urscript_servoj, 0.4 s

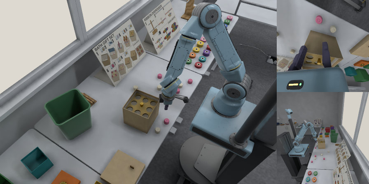R joints 0 32 50 134 -59 39 45, 332 230 176, 0 0 -100, -56 83 0, 45. Torso joints 584. Base. Camera 101 884 1093, 34 -55 -76, -85 -53 1
servoj([-0.0040, 0.5668, 0.8748, 2.3412, -1.0242, 0.6739, 0.7811])
rq_move(94)
set_torso([0.584])
set_base([0.000, 0.000, 0.0000])

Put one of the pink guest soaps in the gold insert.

servoj([-0.2248, 0.6755, 0.6290, 2.4474, -1.4159, 0.4633, 1.0937])
set_base([0.000, 0.000, -0.0001])
